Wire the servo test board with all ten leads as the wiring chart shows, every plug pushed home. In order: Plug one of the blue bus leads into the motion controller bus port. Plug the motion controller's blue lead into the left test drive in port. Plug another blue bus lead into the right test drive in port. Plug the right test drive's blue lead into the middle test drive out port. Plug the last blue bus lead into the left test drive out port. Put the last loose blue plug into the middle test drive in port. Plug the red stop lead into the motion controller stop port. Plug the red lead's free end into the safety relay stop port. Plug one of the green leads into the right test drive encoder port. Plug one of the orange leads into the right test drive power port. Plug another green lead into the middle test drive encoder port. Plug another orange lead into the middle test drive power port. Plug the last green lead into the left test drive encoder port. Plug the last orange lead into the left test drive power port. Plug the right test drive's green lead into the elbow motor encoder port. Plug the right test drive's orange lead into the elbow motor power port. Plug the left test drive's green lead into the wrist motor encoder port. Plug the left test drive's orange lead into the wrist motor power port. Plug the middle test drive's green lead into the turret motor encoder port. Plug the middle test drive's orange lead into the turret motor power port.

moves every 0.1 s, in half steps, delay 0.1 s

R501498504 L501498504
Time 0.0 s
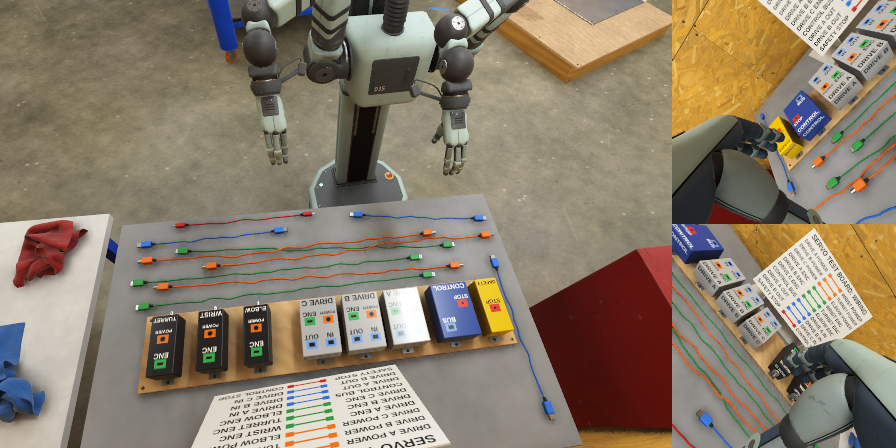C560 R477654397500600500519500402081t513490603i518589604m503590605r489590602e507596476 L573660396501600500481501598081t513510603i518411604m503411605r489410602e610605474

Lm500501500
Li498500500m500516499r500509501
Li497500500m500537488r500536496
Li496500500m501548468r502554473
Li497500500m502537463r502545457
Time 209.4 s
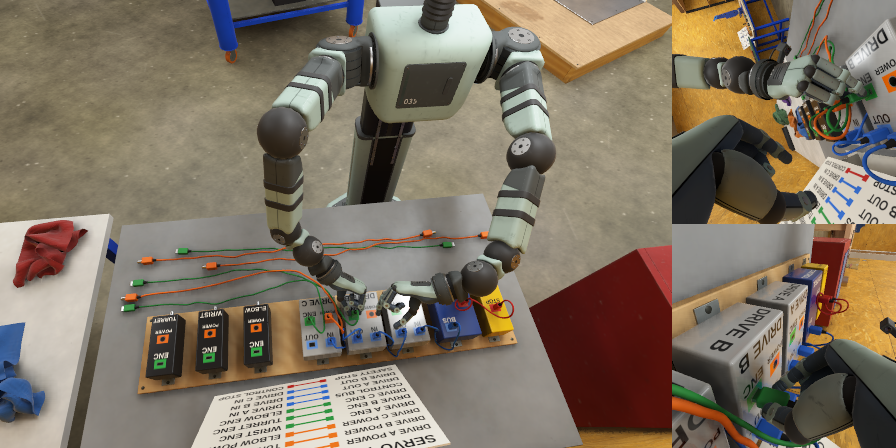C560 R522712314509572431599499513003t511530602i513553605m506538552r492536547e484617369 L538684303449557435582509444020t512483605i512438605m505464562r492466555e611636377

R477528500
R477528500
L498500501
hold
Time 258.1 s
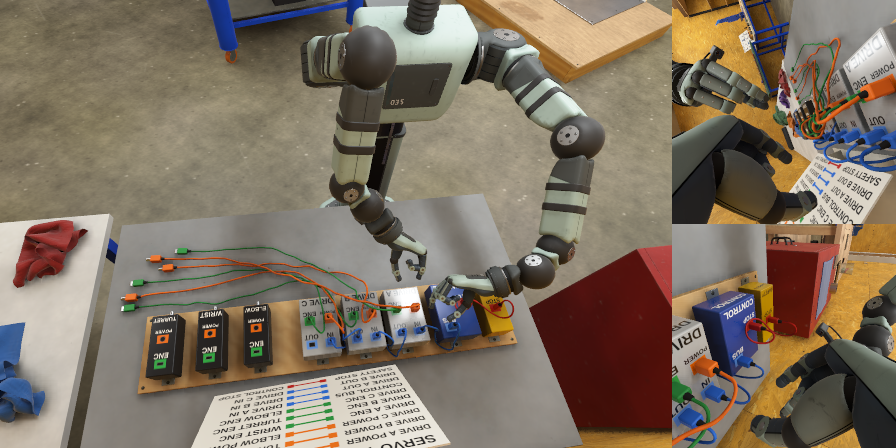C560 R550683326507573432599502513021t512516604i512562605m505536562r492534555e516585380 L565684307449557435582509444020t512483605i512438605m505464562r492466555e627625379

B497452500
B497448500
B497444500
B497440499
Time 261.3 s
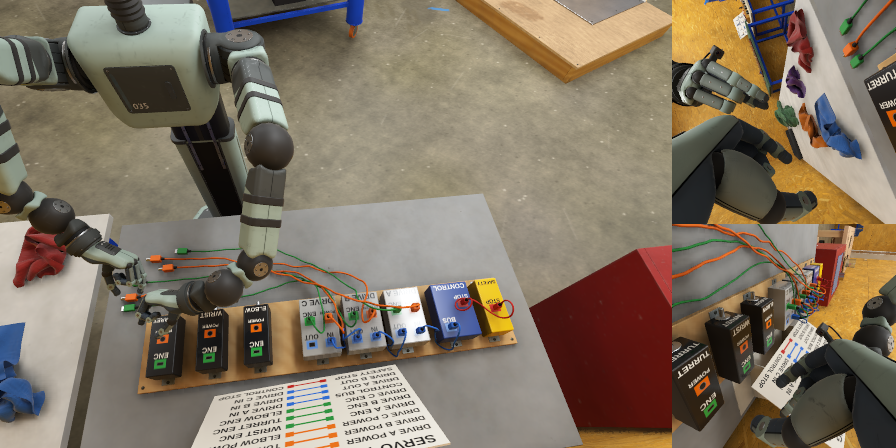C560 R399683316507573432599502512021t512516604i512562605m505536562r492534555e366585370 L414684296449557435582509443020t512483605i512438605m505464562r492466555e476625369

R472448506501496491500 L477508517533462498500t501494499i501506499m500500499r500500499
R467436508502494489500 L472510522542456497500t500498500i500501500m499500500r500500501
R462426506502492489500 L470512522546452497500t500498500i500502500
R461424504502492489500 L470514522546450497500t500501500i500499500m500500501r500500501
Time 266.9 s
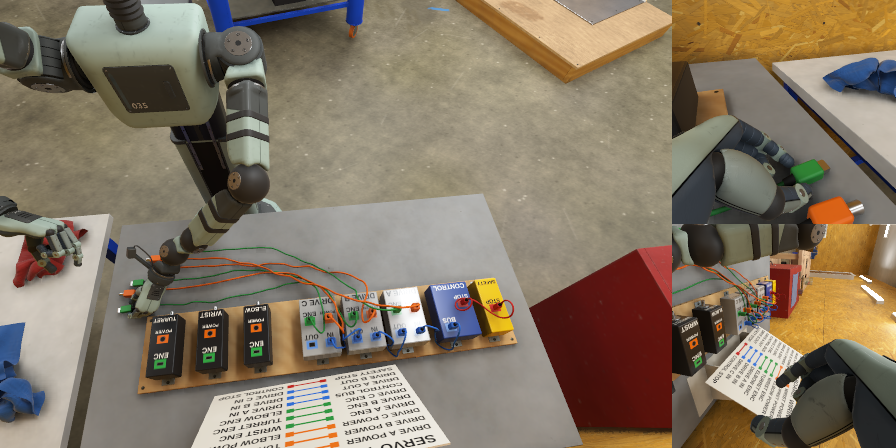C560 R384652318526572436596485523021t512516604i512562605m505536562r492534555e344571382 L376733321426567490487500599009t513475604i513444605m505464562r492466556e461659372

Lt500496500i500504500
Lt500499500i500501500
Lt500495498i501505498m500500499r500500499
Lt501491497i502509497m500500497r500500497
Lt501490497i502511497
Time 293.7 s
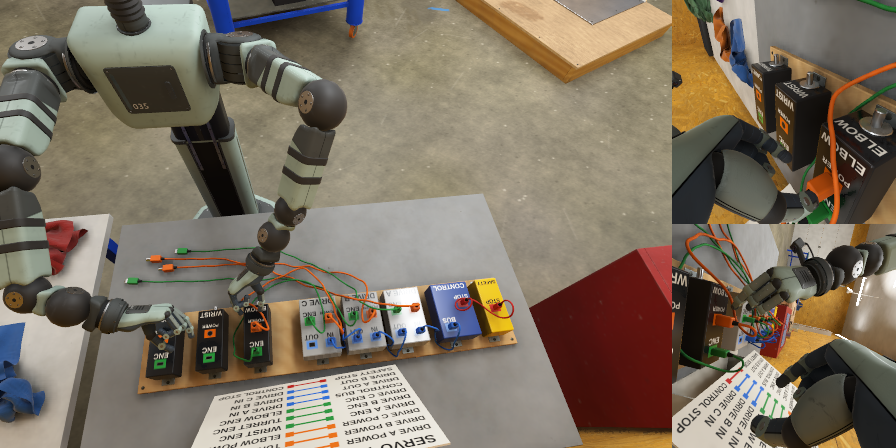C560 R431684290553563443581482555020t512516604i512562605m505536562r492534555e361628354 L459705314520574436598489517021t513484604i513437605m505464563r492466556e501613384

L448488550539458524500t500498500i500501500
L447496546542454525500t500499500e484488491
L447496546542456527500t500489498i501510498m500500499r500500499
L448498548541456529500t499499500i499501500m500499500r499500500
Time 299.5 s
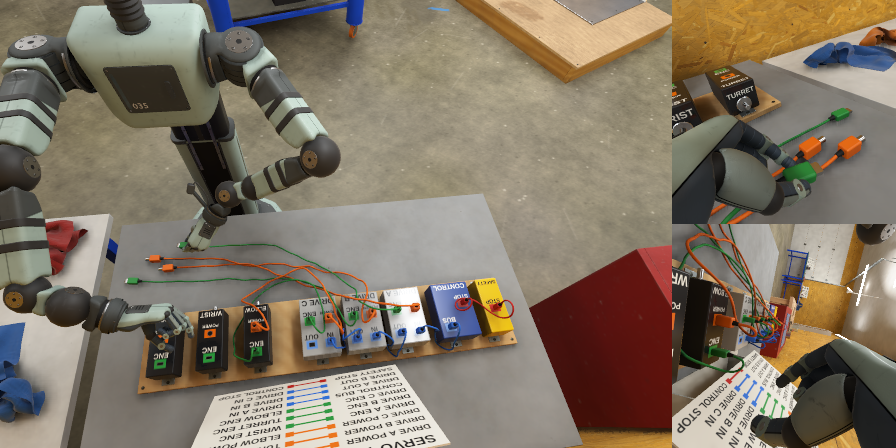C560 R431684290553563443581482555020t512516604i512562605m505536562r492534555e361628354 L408721362439579505514504599005t513473605i513447606m506462553r491464547e500651385

Re499508498 L543442501483546451500e501374487
L542446497481546451500i502512496
R494498502498502501500 L541452484480546452500
R490500497495504504500 L541456463475546452500
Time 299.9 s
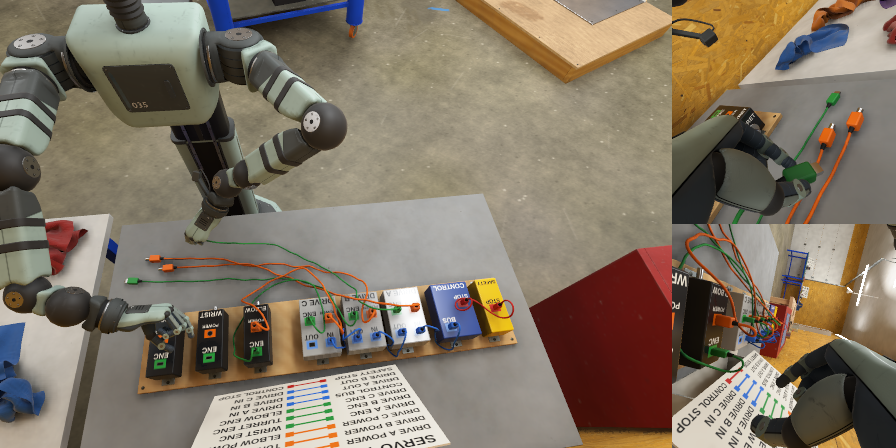C560 R431684290553563443581482555020t512516604i512562605m505536562r492534555e361628354 L419709362473596507548507587005t513473605i513447606m506462553r491463547e502625383

R484500491490506508500 L538462436472546455500
R477502485486510509500 L532472411469544463500
R473500480485512510500 L527480391467540470500
R471502479483514513500 L521488383467536476500e480500488
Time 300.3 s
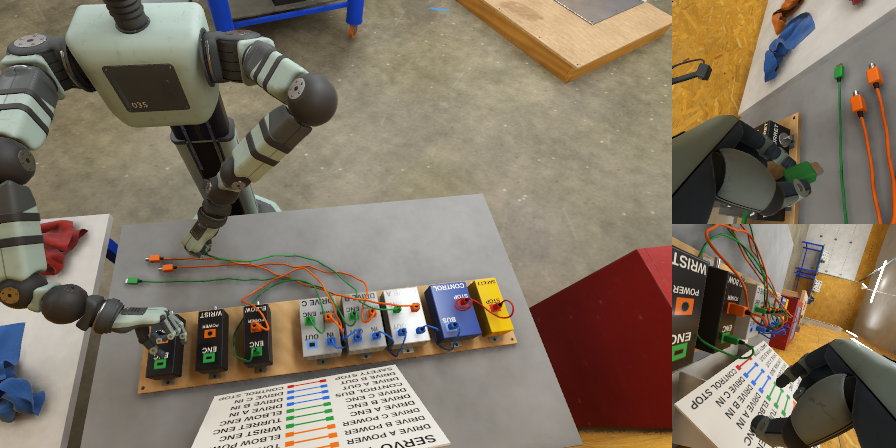C560 R427685287546561435585490552020t512516604i512562605m505536562r492534555e362624354 L428702345503599489575505566005t513473605i513447606m506462553r491463547e497608382

R468502478482514513500 L518492380467534481500
R467502476480514514500 L520494379467532481500
R468500478480514514500 L520494379467532481500
R471502481483514513500 L519494381468532482500
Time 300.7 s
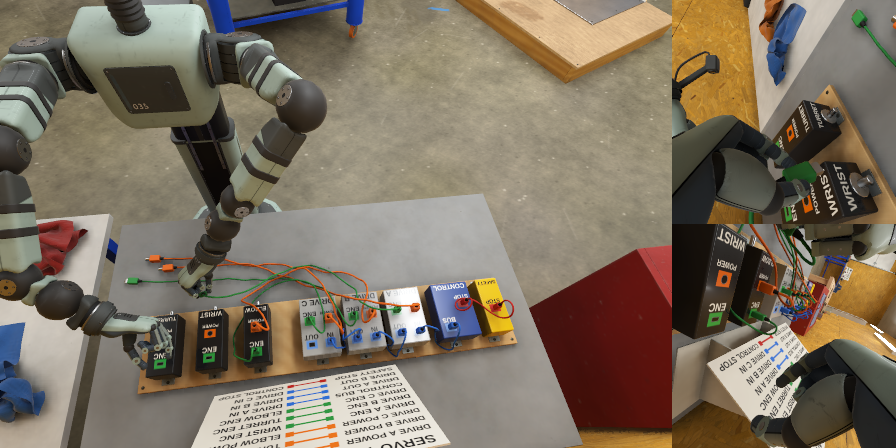C560 R420685281533555423590506543020t512516604i512562605m505536562r492534555e364617355 L432701318513593464590505544005t513473605i513447606m506462553r491463547e492609379

R474500482485512510500 L520498383468532482500
R480500486488508509500 L518504390468532482500
R486500492493506505500 L515520415469528486500
L509536451475522490500
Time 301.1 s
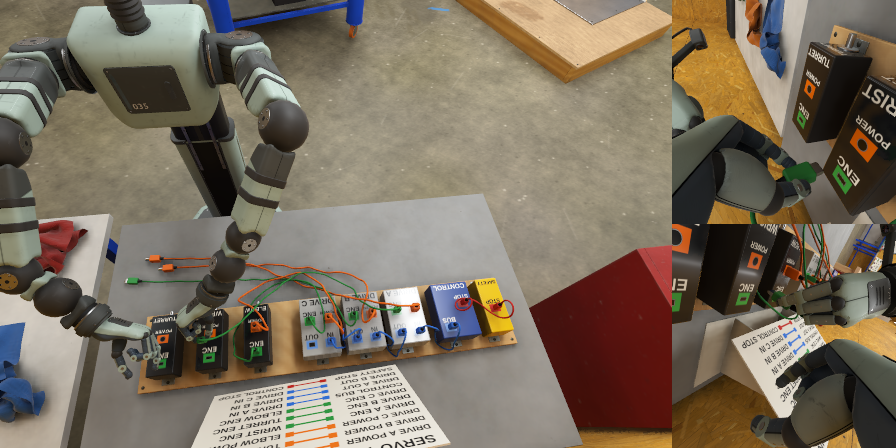C560 R415685277523549416592516535020t512516604i512562605m505536562r492534555e366614357 L436701293512580442598500521005t513473605i513447606m506462553r491463547e484615373

R499498503498502501500 L506536483483514496500
R500498504 L501516497
hold
hold
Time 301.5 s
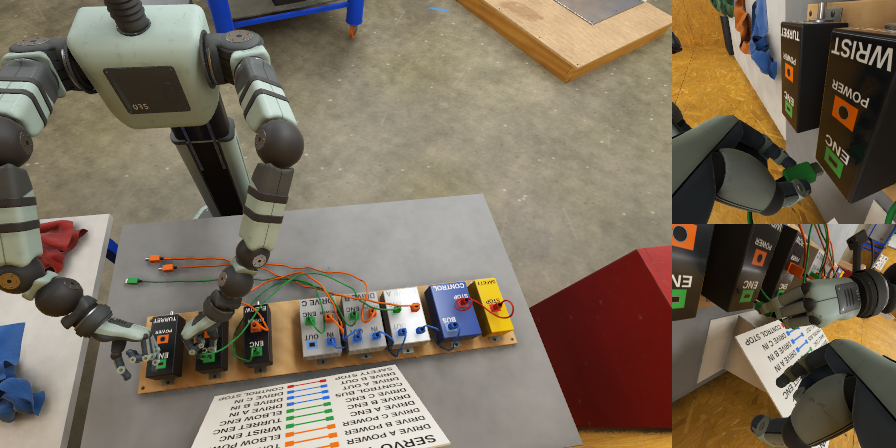C560 R415685276522548415593517534020t512516604i512562605m505536562r492534555e367613357 L437707288509574433599499512005t513473605i513447606m506462553r491463547e481624371

hold
hold
hold
R501500502
hold
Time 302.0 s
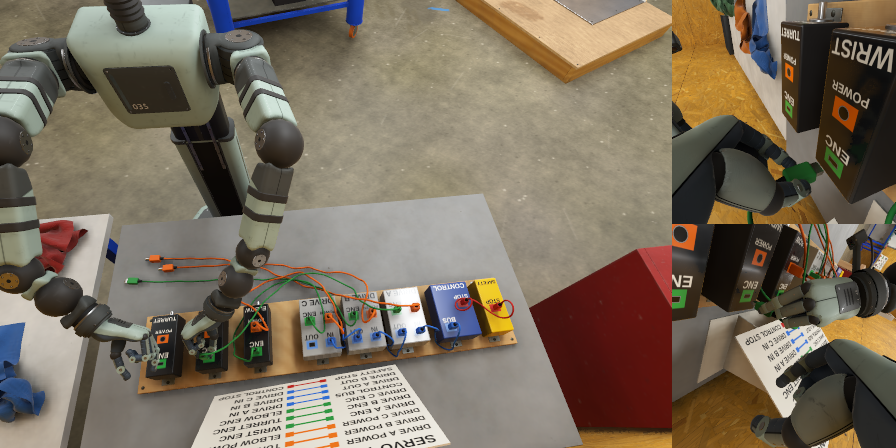C560 R414685276522548415593517534020t512516604i512562605m505536562r492534555e367613357 L437707288509574433599500512005t513473605i513447606m506462553r491463547e482624371

hold
hold
L497502503503492497500e497508497
L495506504505484496500
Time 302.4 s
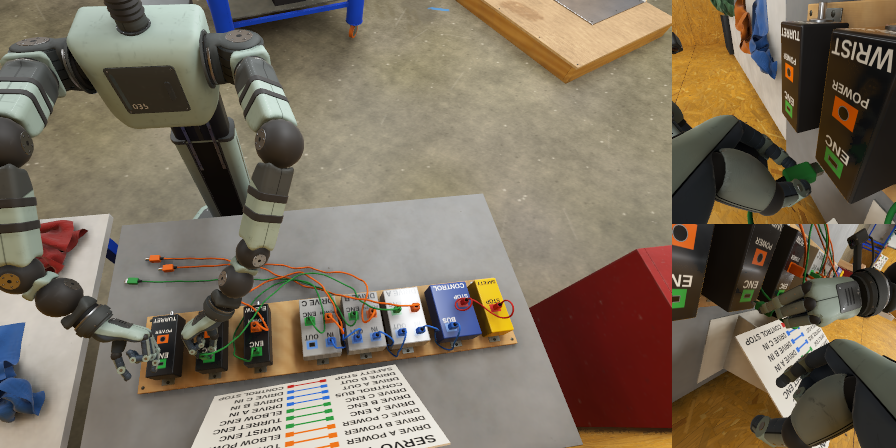C560 R415686276522548415593517534020t512516604i512562605m505536562r492534555e367613357 L437707288509574434599499513005t513473605i513447606m506462553r491463547e482624371

L493510505507482495500
R499498503 L494508502506484493500
L496504501503490497500
hold
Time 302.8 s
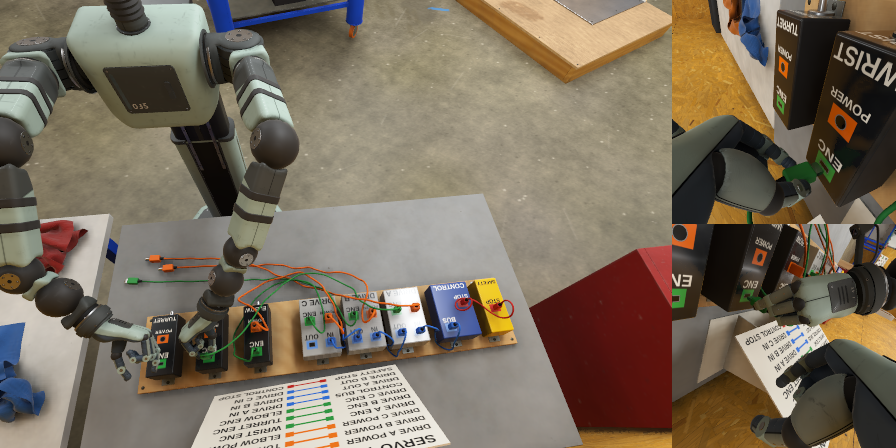C560 R415686276522548415593517534020t512516604i512562605m505536562r492534555e367613357 L436709288520576439597495525005t513473605i513447606m506462553r491463547e479624370

L500500504500498500500
hold
hold
L501498502499500498500t501487496i502514496
Lt501486495i502515495
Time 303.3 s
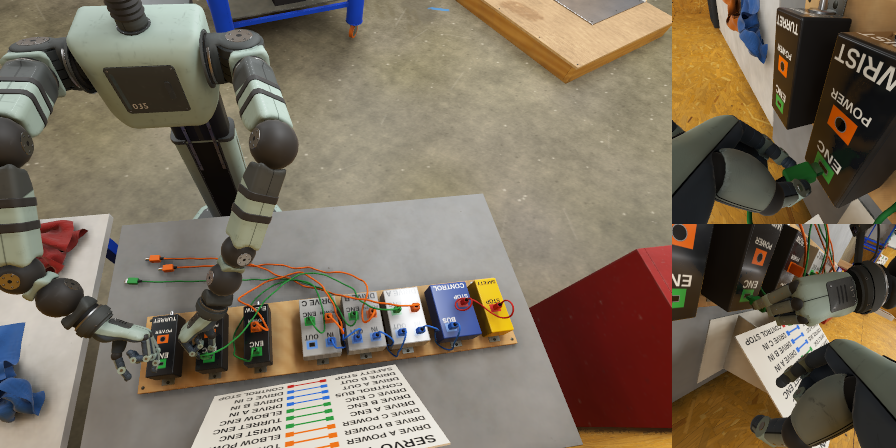C560 R415686276522548415593517534020t512516604i512562605m505536562r492534555e367613357 L436709288521576439596495526005t513473605i513447606m506462553r491463547e479624370

L501502502
L499506503
L500510504
L499508503
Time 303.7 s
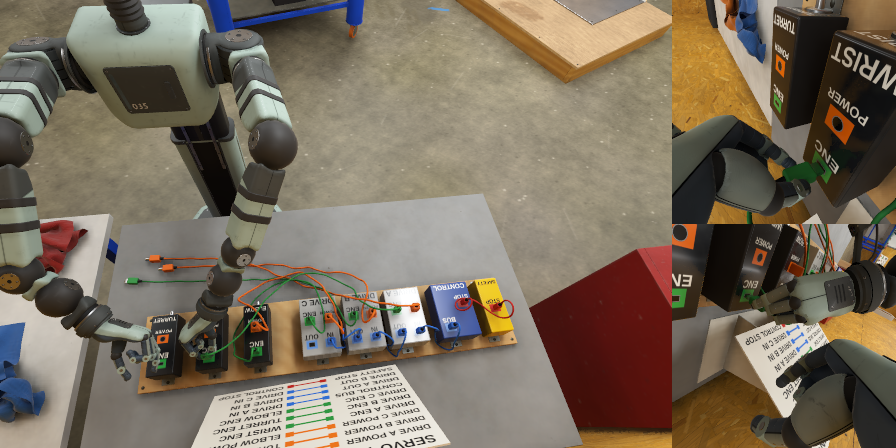C560 R415686276522548415593517534020t512516604i512562605m505536562r492534555e367613357 L436710288521576439596494526005t513473604i513447606m506462553r491463547e479624369

hold
hold
hold
L503508503t504477491i504524490m500500501r500501501
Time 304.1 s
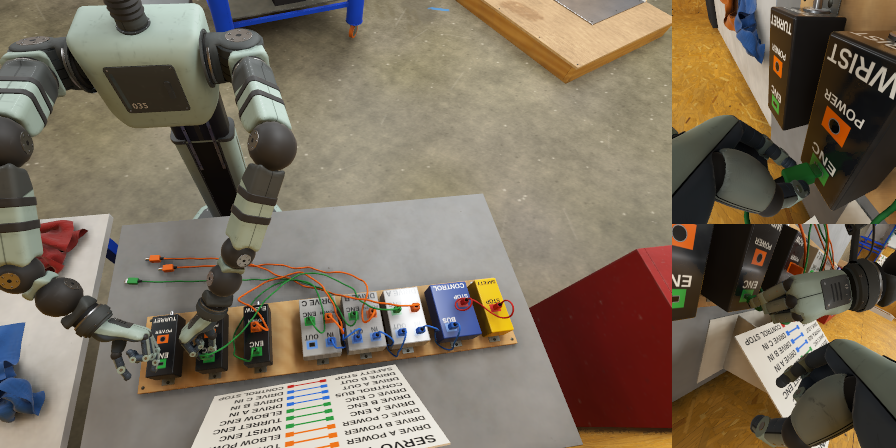C560 R415686276522548415593517534020t512516604i512562605m505536562r492534555e367614357 L436711288521576439596494526005t512472604i513447606m506462553r491463547e478625369

L508514503t506466483i507534481
L511518506t507463480i508537478
L514522508t508464480i507537477m500500499
L513522506503500497500
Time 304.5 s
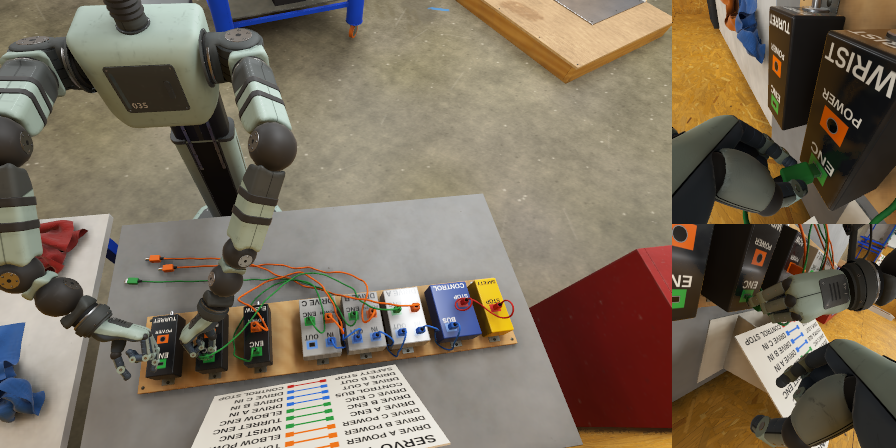C560 R414685276522548415593517534020t512516604i512562605m505536562r492534555e367614357 L436711288520576438596495526003t510471604i513447606m506462554r491464547e479626369

Lt510465480r500499499
hold
hold
L515516505
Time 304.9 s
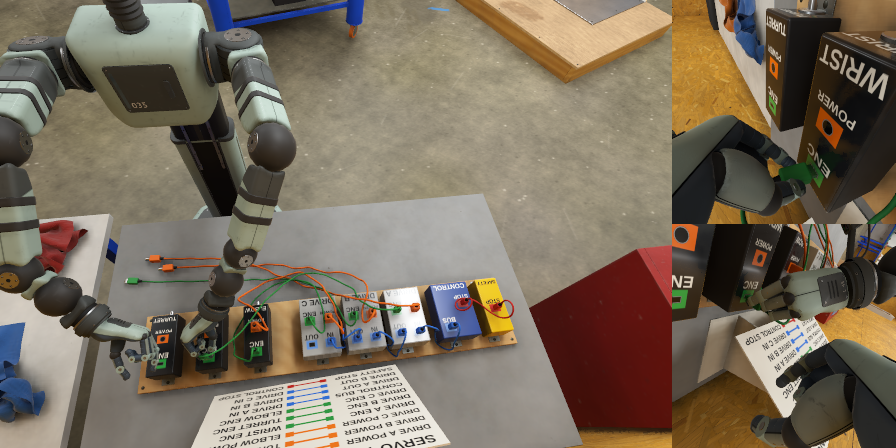C560 R414685276522548415593517534020t512516604i512562605m505536562r492534555e367614356 L436712289520576438597495525003t509470604i513447606m506462553r491464547e478626369

L517518504
L521522505
L524528508t511467481
L527534509t508466481
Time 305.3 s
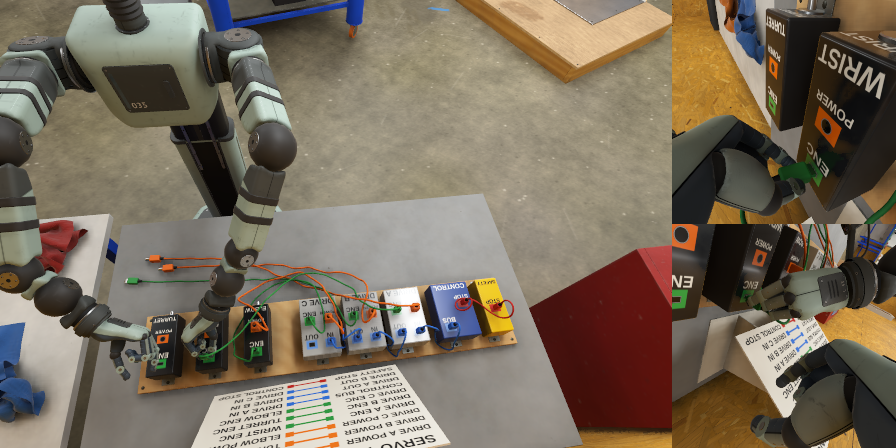C560 R414685276522548415593517534020t512516604i512562605m505536562r492534555e367614356 L437712289520576438597495525002t510469603i512445606m506462553r491463547e479627369

L529538508
hold
L522526507
hold
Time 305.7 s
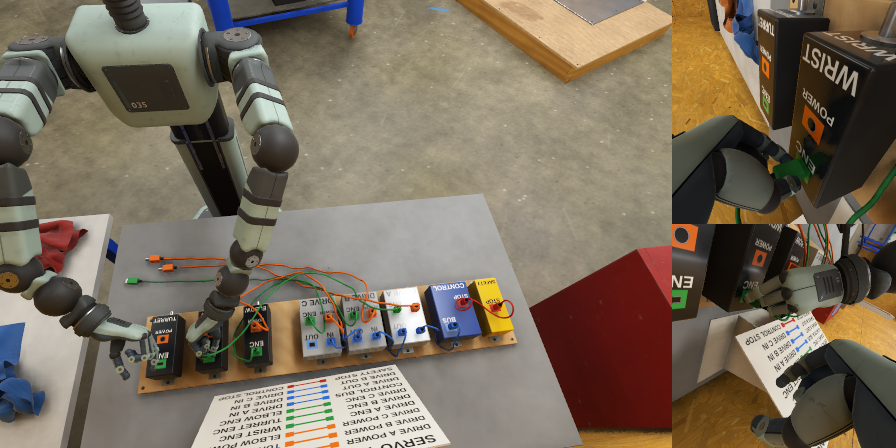C560 R414685276522548415593517534020t512516604i512562605m505536562r492534555e367614356 L438714289519575437597496525000t508465602i512441606m506462553r491463547e480628370

hold
L510516503505498496500t507478488i507536485
L503506501t502492497i502513498
L496500500t500500499i500499500
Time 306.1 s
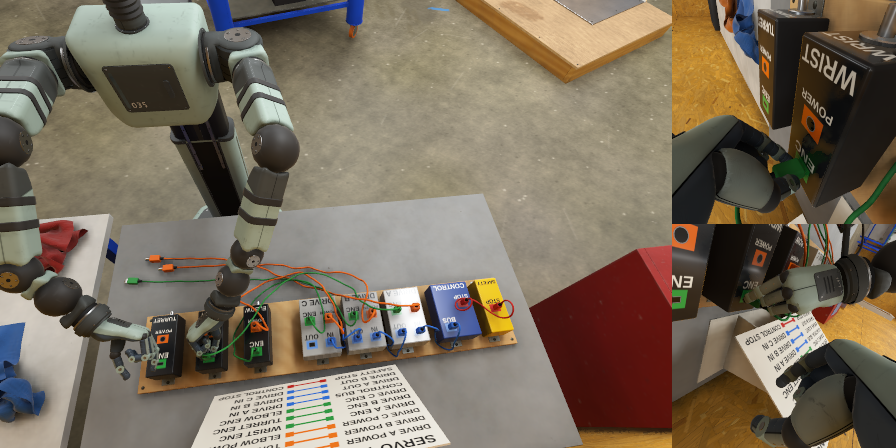C560 R414685276522548415593517534020t512516604i512562605m505536562r492534555e367614356 L438714289519576438597496525000t508464602i512440606m506462553r491463547e480628370

L490494497t500500499
L490490497i500498500
L489488498t500499500
L490490502t499500500i500497500
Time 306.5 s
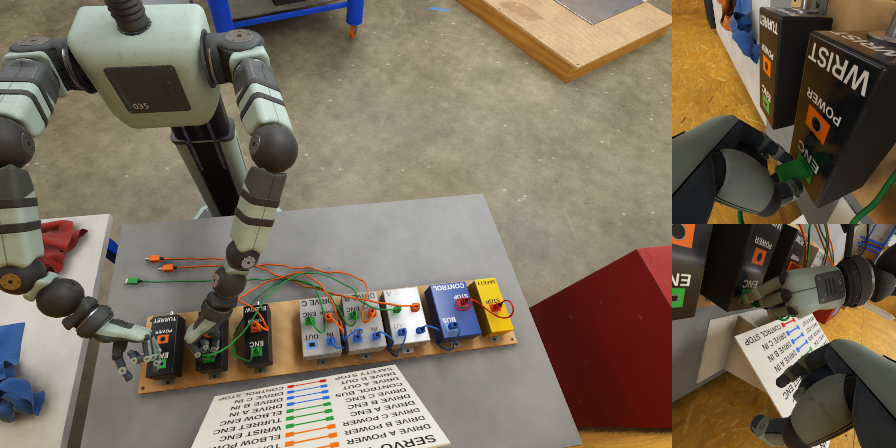C560 R415686276522548415593517534020t512516604i512562605m505536562r492534555e367614357 L438713289521577439596494526005t508468602i512439606m506462553r491463547e478626369

Lt500507500i500495499m500501503r500501502
L494494502t503514500i501495499m500500505r500502505
Lt504515500i501498499m500500505r500502506
Lt504510501i501501500m500500505r500502506
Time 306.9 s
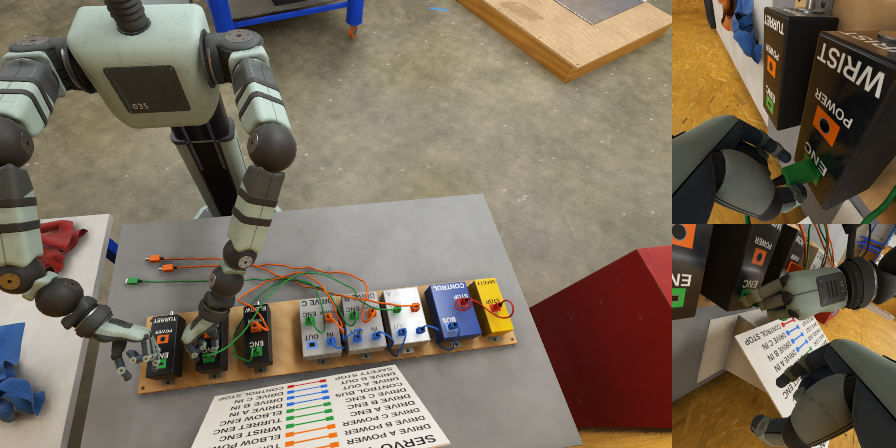C560 R415685276522548415593517534020t512516604i512562605m505536562r492534555e367613357 L437712288521576439596494526014t509475603i512435606m506463555r491465548e478626369

L499498503t502503501i500503500m500500505r500501504
L498494505i500503500m500501504r500500503
L493478520
L488460535501498502500t500499500r500500501
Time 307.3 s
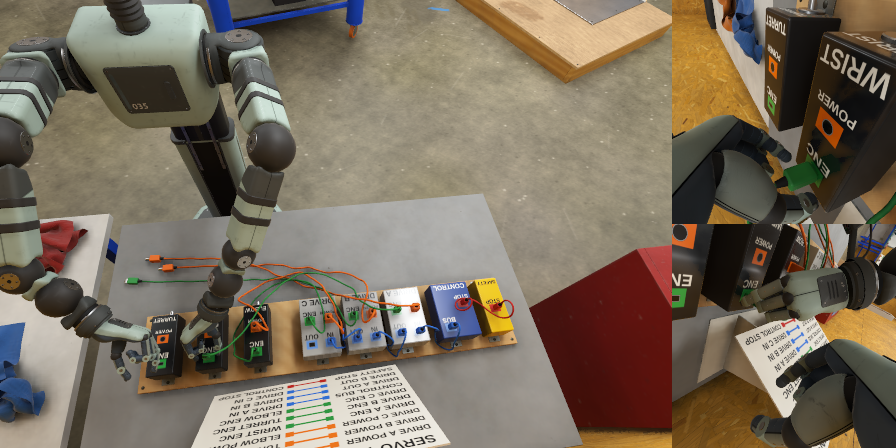C560 R415686276522548415593517534020t512516604i512562605m505536562r492534555e367613357 L436712289521576439596494526022t512485604i513436606m506463561r491466555e478625369

L475452552509488507500i500501500
L465458565520478514500e513458512
L456472568529468521500
L453488567536458527500t500499500i500502500
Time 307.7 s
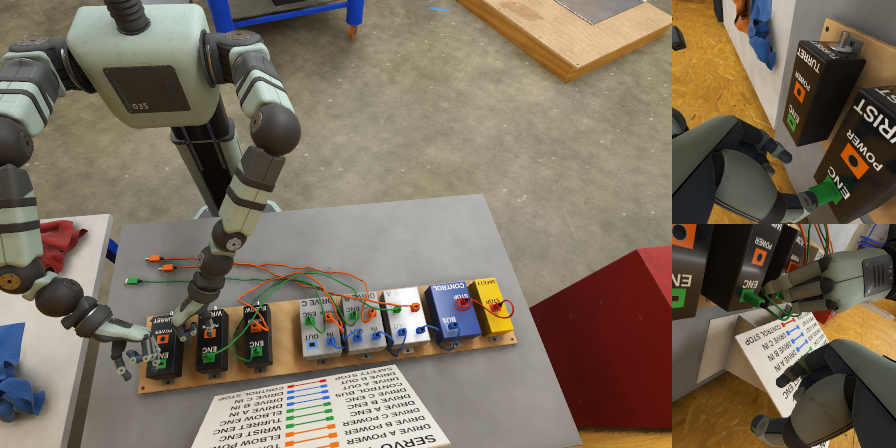C560 R415685276522548415593517534020t512516604i512562605m505536562r492534555e367613357 L432704299522581446594497533021t513484604i513438605m506464562r491466556e481615372

L451498568539454530500
L453500567539454530500t501489498i501511498m500500499r500500499
L452502570538454532500t500499500i500502500m500500501r501500500
L453506572537454535500t500497500i500504500r501500500
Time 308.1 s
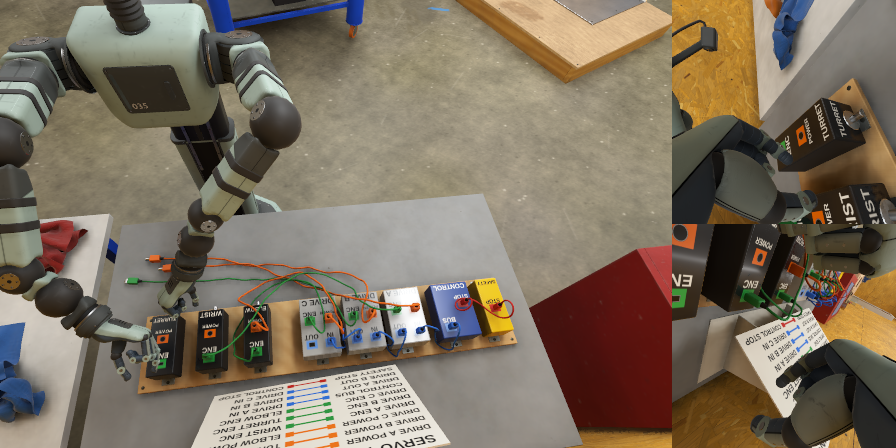C560 R415686276522548415593517534020t512516604i512562605m505536562r492534555e367614357 L422703314515596477579502561017t513482604i513441605m506464562r491466555e481613372

L454514575534454538500t499502501i499496501r500500501e515534499
L451520579530454540500e522546500
L452526581525454544500t500501500r499500500
L452532583522454545500
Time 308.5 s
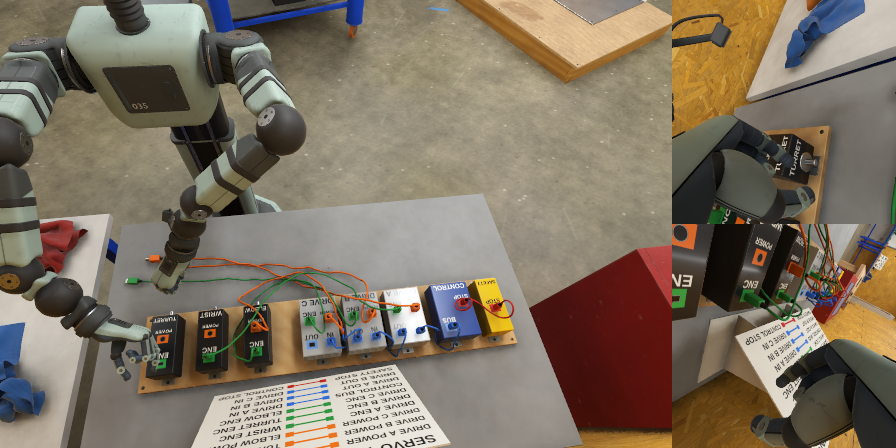C560 R415686276522548415593517534020t512516604i512562605m505536562r492534555e367614357 L411706331491600503553502585015t512480604i513442605m506464563r492466556e484618372

L451538583517454545500
L451542583515454546500
L455550577513456546500
L465554565510458543500
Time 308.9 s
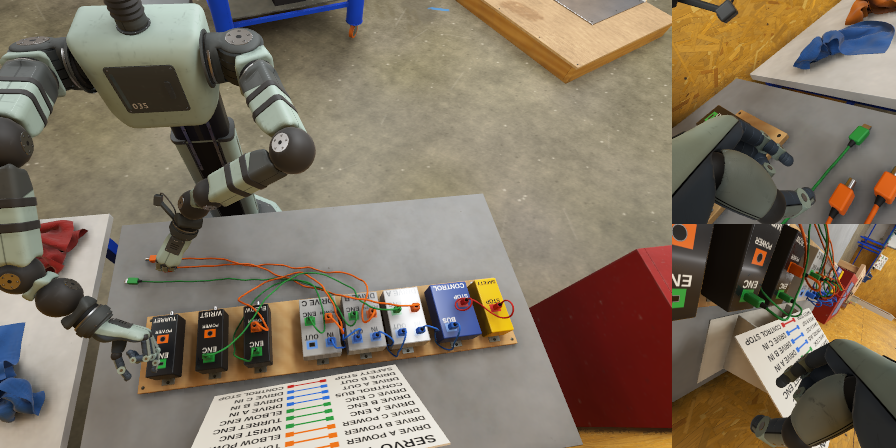C560 R415686276522548415593517534020t512516604i512562605m505536562r492534555e367614357 L399713348457590507521502598016t513480604i512441606m506464563r491466556e487634373

L482558541504466533500
L496554519500476523500
L501534504499488513500
L498510501498496505500
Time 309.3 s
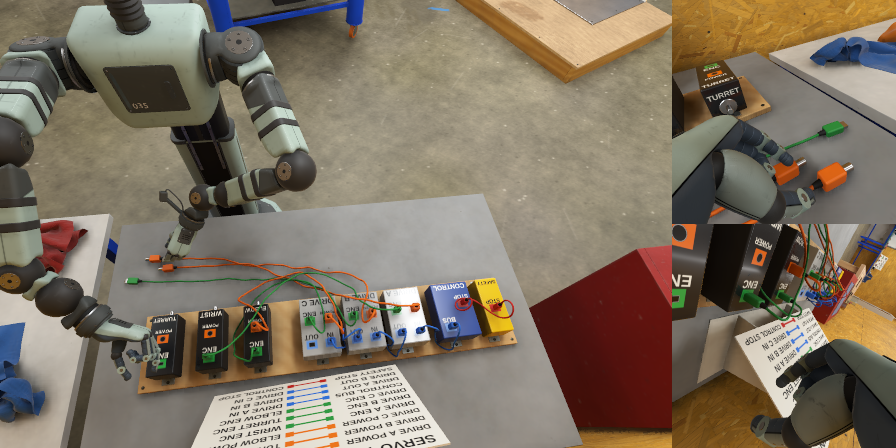C560 R415686276522548415593517534020t512516604i512562605m505536562r492534555e367614357 L394725357435576498496499600016t513481604i512441606m506464563r491466556e487656378

L498500501
hold
hold
L499498503
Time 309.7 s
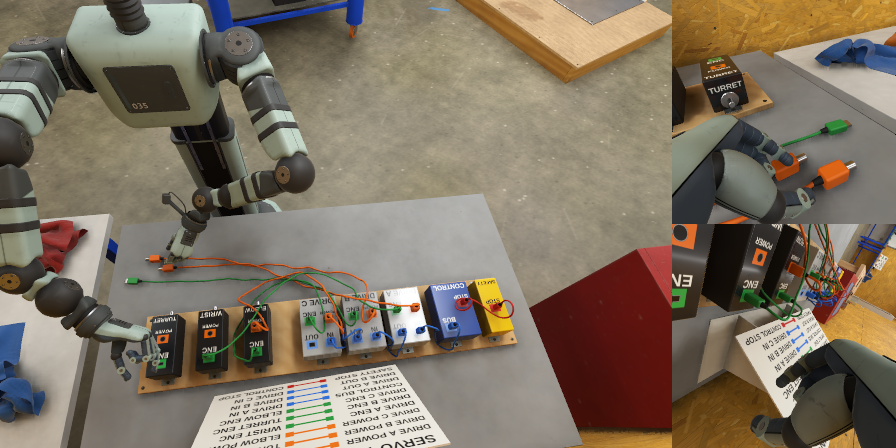C560 R415686276522548415593517534020t512516604i512562605m505536562r492534555e367614357 L394727357433574496494500600016t513481604i512441606m506464563r491466556e486658379

hold
R500496504
hold
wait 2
L475506501
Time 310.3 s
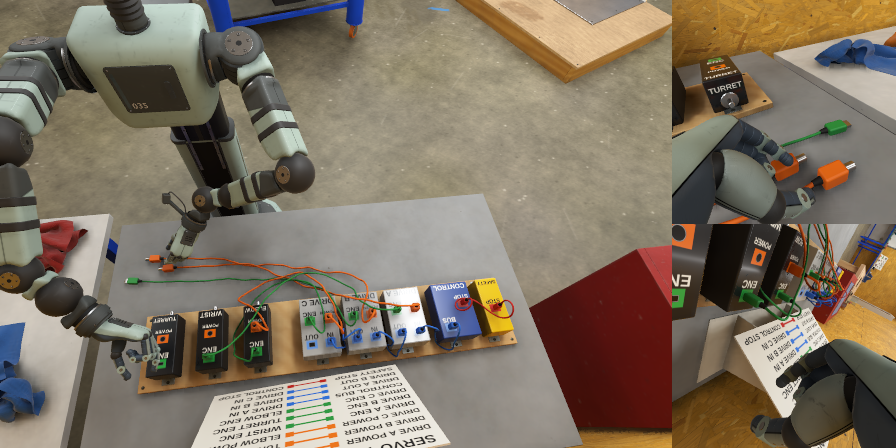C560 R415685276522548415593517534020t512516604i512562605m505536562r492534555e367613357 L394726357433574496494500600016t513481604i512441606m506464563r491466556e486658379

L451516500500498500500
L451526500
L468528500
L485518501
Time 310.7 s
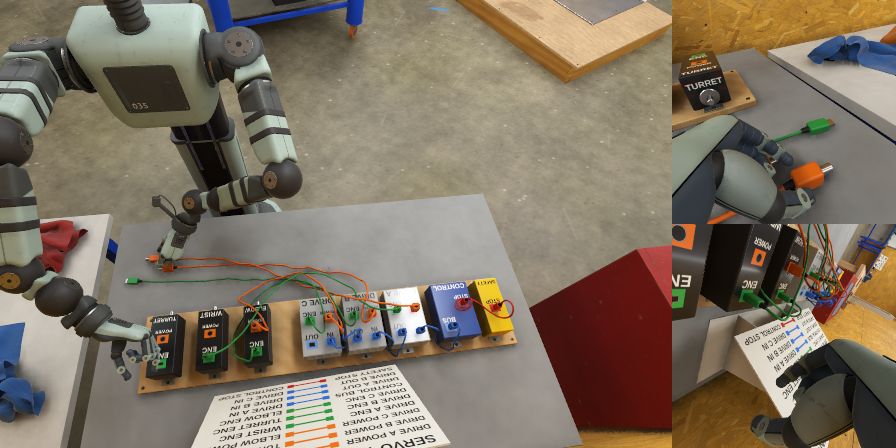C560 R415685276522548415593517534020t512516604i512562605m505536562r492534555e367613357 L385730356433574496493500600016t513481604i512441606m506464563r491466555e479661377

hold
L502508499500500500500
hold
Lm499500499
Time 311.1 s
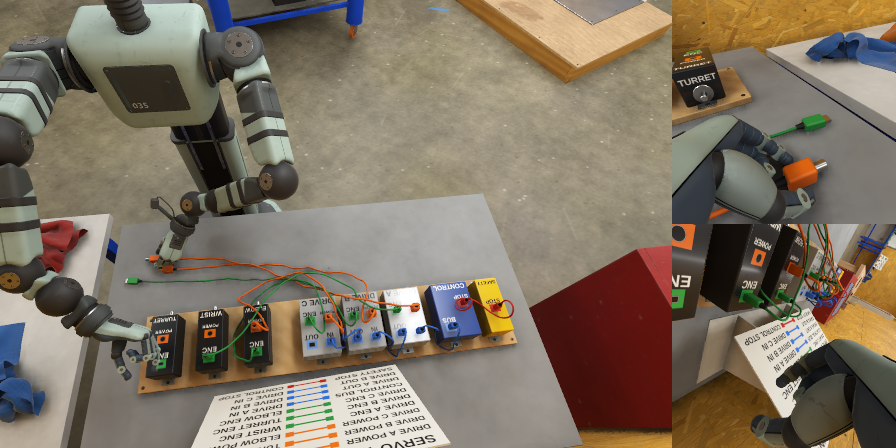C560 R415685276522548415593517534020t512516604i512562605m505536562r492534555e367614357 L385732356433574495493500600016t513481604i512441606m506464563r491466555e477663377

hold
hold
Li500502500
Lt500496500i500505500
Li500506500
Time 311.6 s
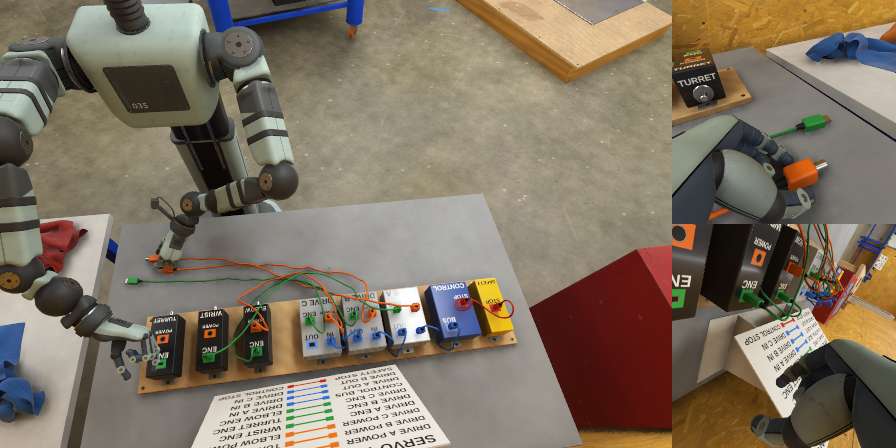C560 R415685276522548415593517534020t512516604i512562605m505536562r492534555e367613357 L385732356433574495493500600016t513480604i512441606m505464562r491466555e477663377

Li500506500
Lt500496501i501506500
Li501507500
Lt500499500
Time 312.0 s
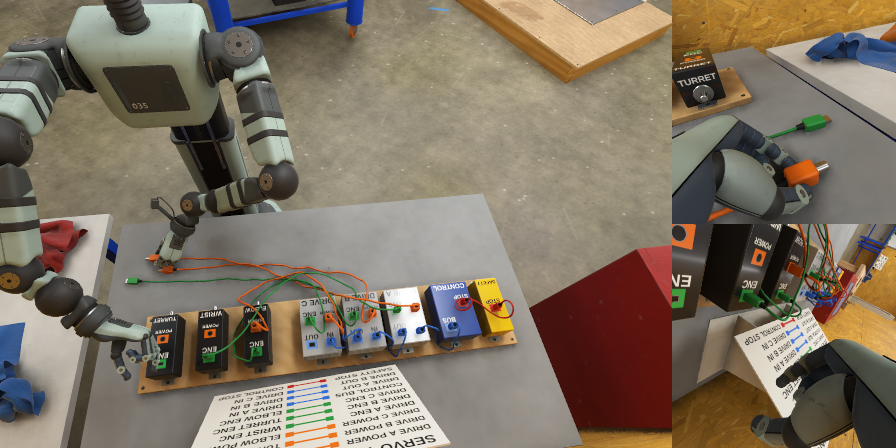C560 R415685276522548415593517534020t512516604i512562605m505536562r492534555e367613357 L385732356433574495493500600008t513477604i513447606m505464562r491466555e477663377

Lt500497498i500506498
Lt500492497i501509496m501500498r500500498
Lt501487496i502511495m501500497
Lr500500497
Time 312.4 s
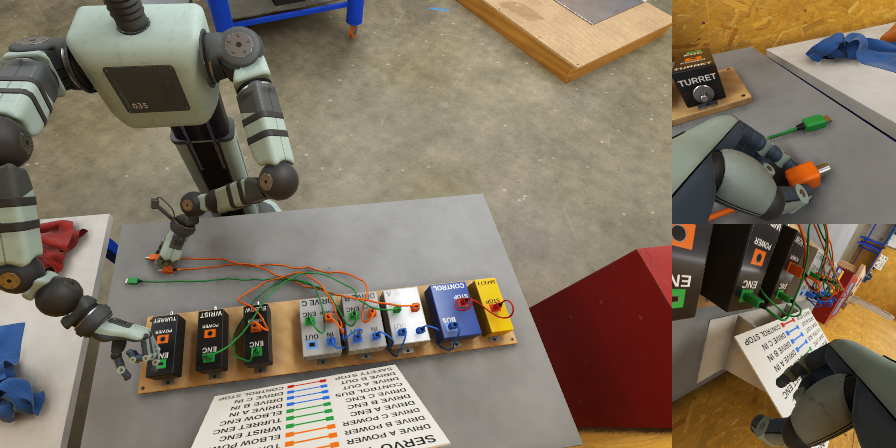C560 R415685276522548415593517534020t512516604i512562605m505536562r492534555e367613357 L385732356433574495493500600007t513477604i513451606m505464562r491466555e477663377

Lt502487497i502510497m500500497
Lm500500497r500500498
Lr500500498
hold
